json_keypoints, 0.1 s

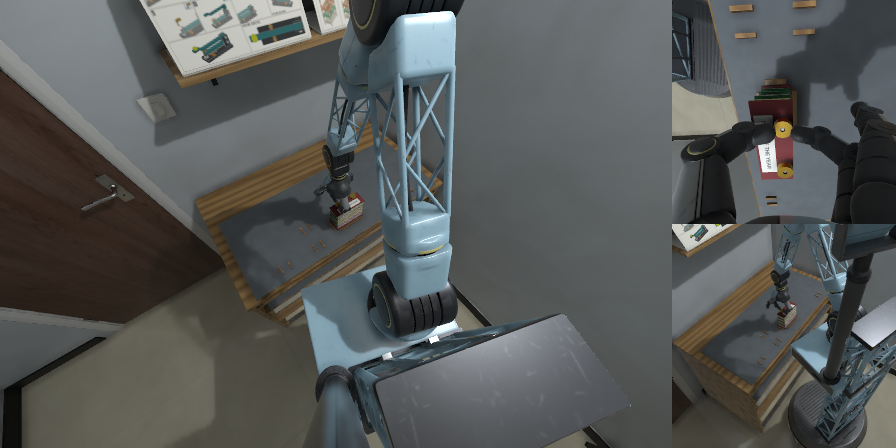R 538 19 946, 0 0 -100, 97 22 0, 18, tips 0 -23 159, 30 96 176, 0 18 161, -30 107 171. Base. Camera 4 184 1736, 48 -14 -86, -28 -96 0
{"arm": {"points": [537.7, 18.7, 1066.3, 519.6, 14.3, 946.2, 556.2, 22.7, 946.3], "thumb": [0.0, -22.6, 158.6], "index": [30.3, 95.8, 176.1], "middle": [0.0, 18.2, 160.5], "ring": [-30.3, 107.1, 170.9]}, "base": [0.0, 0.0, 0.000]}

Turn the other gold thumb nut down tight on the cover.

{"arm": {"points": [537.7, 18.3, 1064.2, 526.6, 16.6, 944.1, 549.0, 19.6, 944.2], "thumb": [0.0, -8.2, 150.1], "index": [30.3, 96.3, 176.0], "middle": [0.0, -5.9, 146.4], "ring": [-30.3, 108.2, 170.5]}}
